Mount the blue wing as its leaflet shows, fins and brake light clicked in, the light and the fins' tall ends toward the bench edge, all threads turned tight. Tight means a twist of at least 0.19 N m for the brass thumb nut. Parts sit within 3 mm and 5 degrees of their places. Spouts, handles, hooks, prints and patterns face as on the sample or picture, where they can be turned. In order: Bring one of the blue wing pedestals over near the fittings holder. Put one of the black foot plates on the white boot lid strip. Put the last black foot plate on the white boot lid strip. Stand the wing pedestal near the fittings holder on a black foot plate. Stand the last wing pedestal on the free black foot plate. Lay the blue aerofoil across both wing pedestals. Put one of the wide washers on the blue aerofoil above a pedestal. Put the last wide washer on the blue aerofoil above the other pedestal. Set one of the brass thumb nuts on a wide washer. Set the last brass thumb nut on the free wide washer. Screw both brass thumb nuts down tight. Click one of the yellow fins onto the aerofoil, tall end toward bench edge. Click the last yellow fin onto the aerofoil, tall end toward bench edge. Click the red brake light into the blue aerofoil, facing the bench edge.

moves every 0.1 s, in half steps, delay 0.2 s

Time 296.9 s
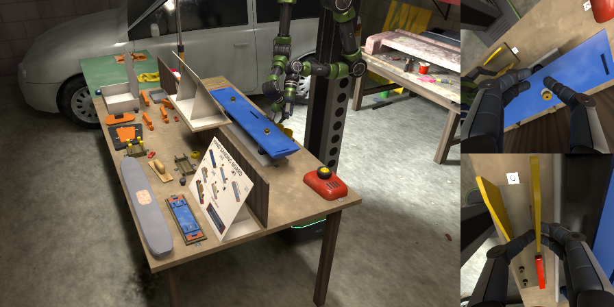C533 R559771742490599489409487461000t500491644i512508646m488507646e572694822 L569736702500600500472500404017t500517643i512483645m488483645e656687743

R480368528469490511500 L505532552502528498500t500506503i500495502m500495502
R463380545472482517500 L508544568504536497500
R448410562478474524500 L508552580504544497500
R437442572485470529500 L509556586506546499500
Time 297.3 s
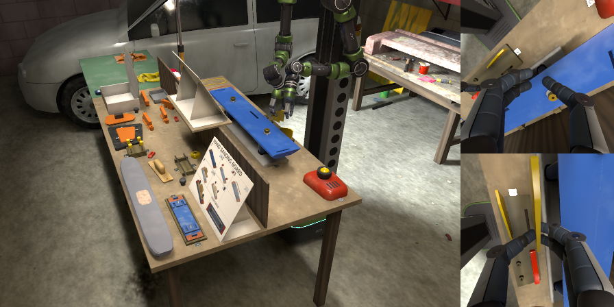C533 R558752743486594470410475463000t500491644i512508646m488507646e576694836 L569738706500600500466500406015t500516644i512484645m488484645e659686741

R432470579491468530500 L509556590506548497500
R430488579497468531500 L509558590506548497500
R429496579503468532500t500527484i500476486m500473484 L509558590506548497500
R428500577510468533500 L509558588506548497500
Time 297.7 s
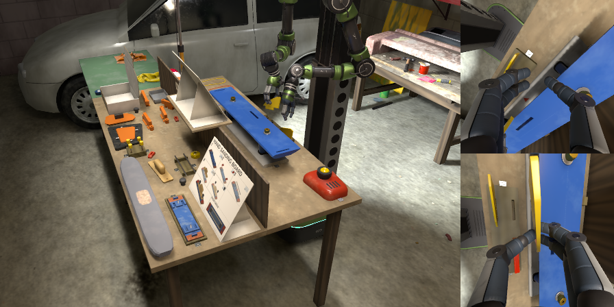C533 R549740753479588457421459454000t500491644i512508646m488507646e582693847 L570747719502600502444503417022t500520645i512481646m488481646e665683733

R428502577514470532500 L509558588506548497500
R430502575515470530500 L509558588503548495500
R430502575519470527500 L509560586503548495500
R430500575521470527500 L508562580503544495500
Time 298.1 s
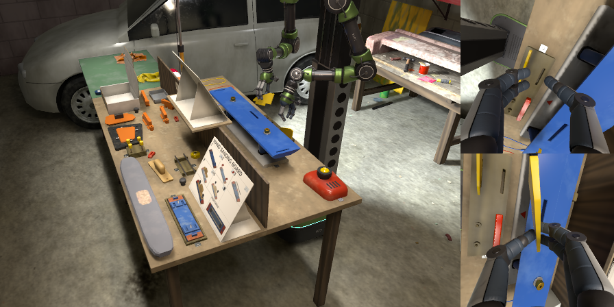C533 R537740766472585455439449440000t500491644i512508646m488507646e588692853 L572756733505600504424506435022t500520645i512481646m488481646e664683721

R430500575523470525500 L506562560504532497500
R430500575526470522500 L503558538
R430500575529470517500 L503542518502508500500
R428500575533470513500
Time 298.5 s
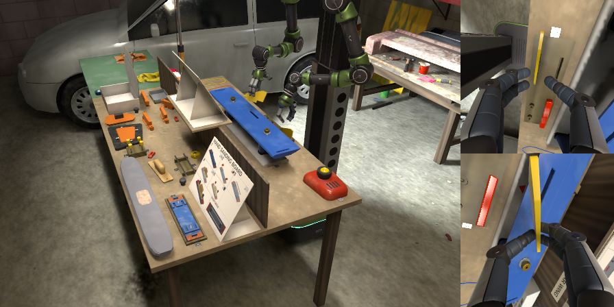C533 R526740778467585459458448426000t500491644i512508646m488507646e592691853 L573766745508600503411509456022t500520645i512481646m488481646e657685713

R426500576534468508500
R424500576533466502500
R420500577532464498500
R418500579532464495500
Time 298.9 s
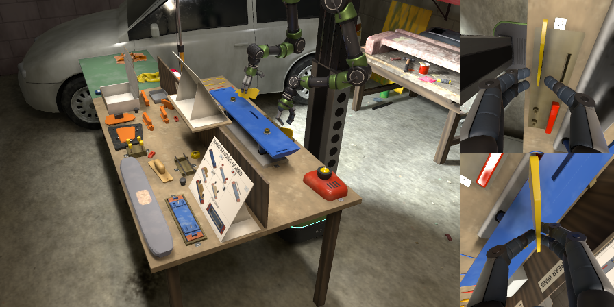C533 R515740790467589467476458412000t500491644i512508646m488507646e594691849 L573771748509600503409509459022t500520645i512481646m488481646e655686712

R417498581531462491500
R415498584528460485500
R413498586526458483500
R412498588521456480500
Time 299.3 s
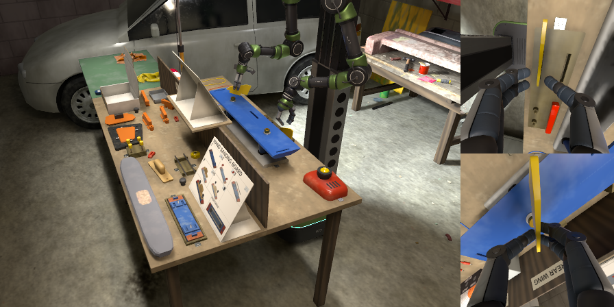C533 R504740801474593475492472404000t500491644i512508646m488507646e589693841 L573771748509600504409509459022t500520645i512481646m488481646e655686712

R408500591517454479500
R409500593514454477500t500526485
R407504593511454480500
R412510590507456483500
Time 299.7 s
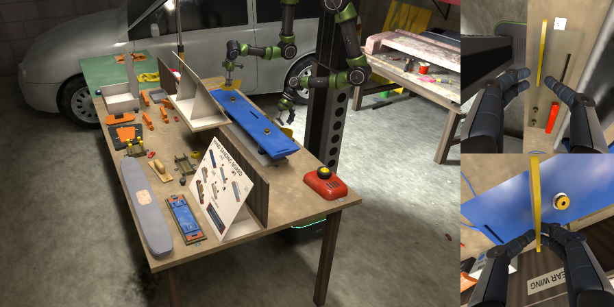C533 R489740816491598483515485402000t500491644i512508646m488507646e578694834 L573771748509600504409509459022t500520645i512481646m488481646e655686712

R433526570502466489500
R457538546501478496500
R481534521
hold
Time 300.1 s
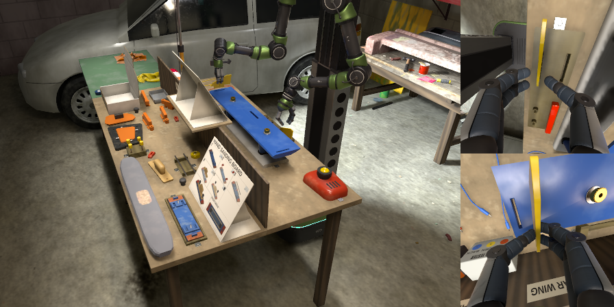C533 R475742831505599487537486408000t500491644i512508646m488507646e564694832 L573771748509600504409509459022t500520645i512481646m488481646e655686712

hold
hold
hold
hold
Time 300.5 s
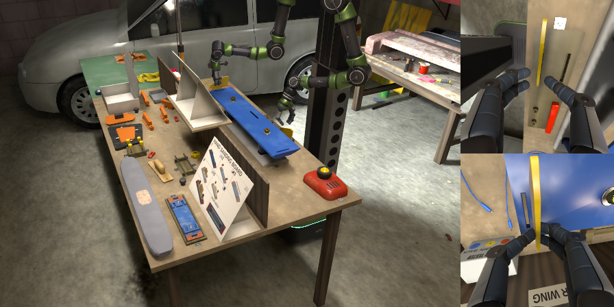C533 R473746833506599487541486410000t500491644i512508646m488507646e563694832 L573771748509600504409509459022t500520645i512481646m488481646e655686712

L500516502
L500532502500502500500
L502544500
L502548500
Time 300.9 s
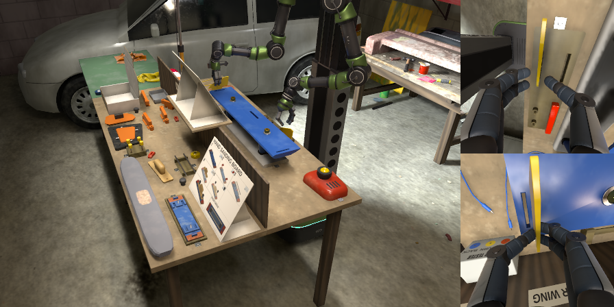C533 R473746833506599487541486410000t500491644i512508646m488507646e563694832 L573772748509600504409509459022t500520645i512481646m488481646e655686713

L502546500500500500500
L502544502
Ri500476485m500472483 L502530502
hold
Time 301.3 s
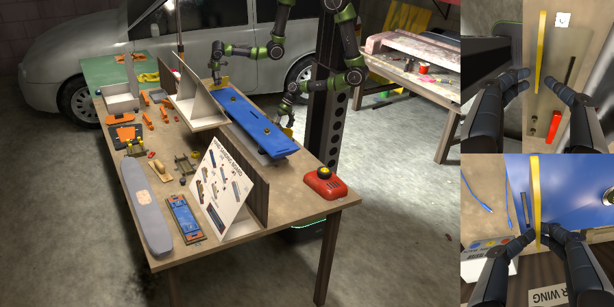C533 R473746833506599487541486410000t500491644i512508646m488507646e563694832 L573780748509600504409510460022t500520645i512481646m488481646e653687714

L502506500
hold
hold
hold
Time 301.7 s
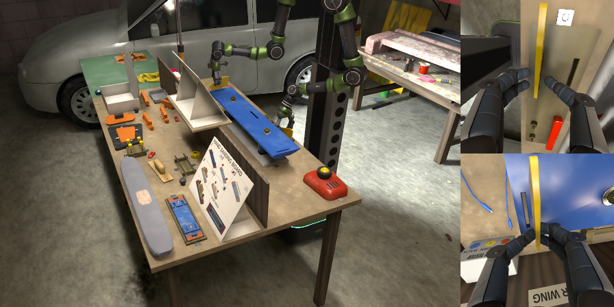C533 R473746833506599487541486410000t500491644i512507646m488507646e563694832 L573783748509600504409510460022t500520645i512481646m488481646e651687715

Lt500495500i500505500m500504500
hold
Lt500495500i500505500m500505500
Lt500495500i500505500m500505500
Lt500495500i500505500m500505500
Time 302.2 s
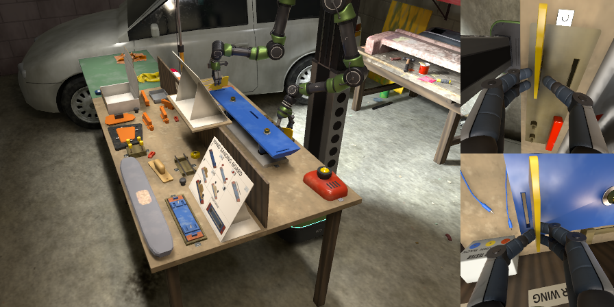C533 R473746833506599487541486410000t500491644i512507646m488507646e563694832 L573783748509600504409510460015t500516645i512484647m488483646e651687715

Lt500495500i500505500m500505500
Rt500525486 Lt500495500i500505500m500505500
Lt500495500i500505500m500505500
Lt500500499i500501500m500505500
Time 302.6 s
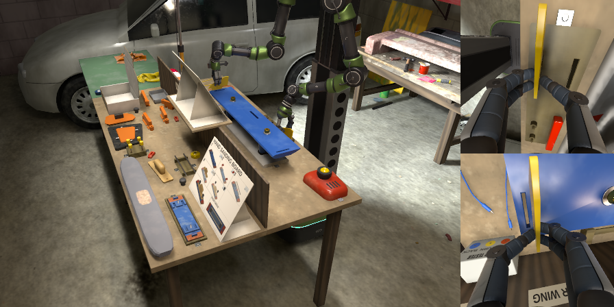C533 R473746833506599487541486410000t500491644i512507646m488507646e563694832 L573783748509600504409510460005t500511646i512489647m488489646e651687715

Lt500493497i500505498m500505498
Lt500481489i500515492m500514493
Lt500470482i500523488m500521488
L502492502t500469480i500525486m500523487
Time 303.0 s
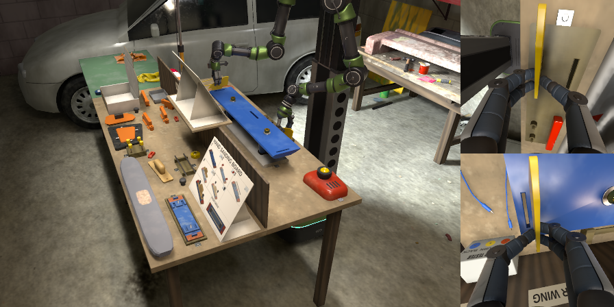C533 R473746833506599487541486410000t500491644i512507646m488507646e563694832 L573783748509600504409510460002t500510646i512491647m488491647e651687715

L502478502
L502462500t500471481m500523487
L502452500
L502456500
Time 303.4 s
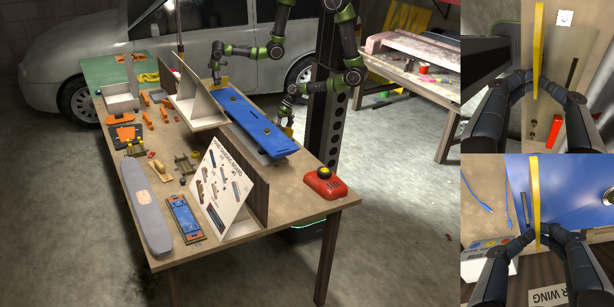C533 R473746833506599487541486410000t500491644i512507646m488507646e563694832 L573781748509600504409510460000t500508644i512492646m488492646e651687714

L502470502
hold
hold
hold
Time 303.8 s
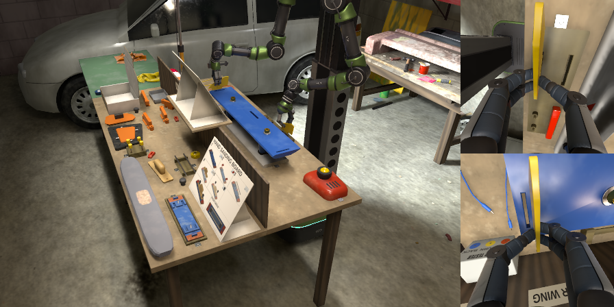C533 R473746833506599487541486410000t500491644i512507646m488507646e563694832 L573775748509600504409510460000t500508644i512492646m488492646e654686713

L502498500
L502494498
L500480488500494500500
L496458474500486500500
L492430455500478500500
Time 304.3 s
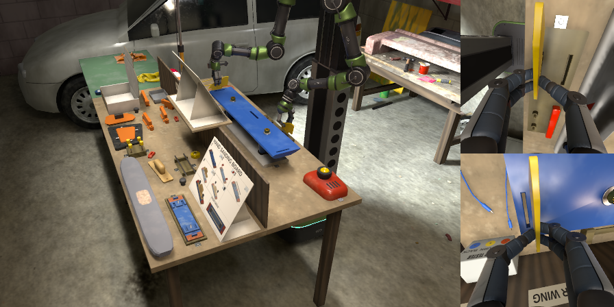C533 R473746833506599487541486410000t500491644i512507646m488507646e563694832 L573775748509600504409510460000t500508644i512492646m488492646e654686713

L487406439500470500500
L486390429500466500500
L485384423500462498500
L483388416500458498500t500472482
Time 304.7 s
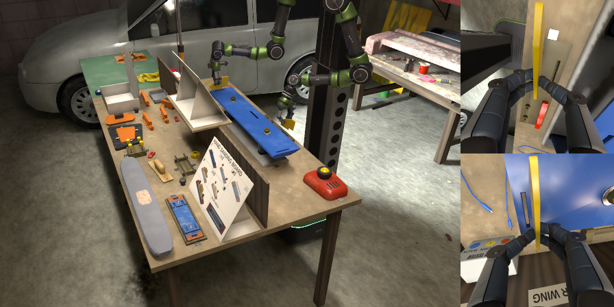C533 R473746833506599487541486410000t500491644i512507646m488507646e563694832 L571764740508600505415510449000t500508644i512492646m488492646e659685717

Rm500472482 L480398410500456498500
L479418402500452500500
L479438400498452498500
L478462398498450498500
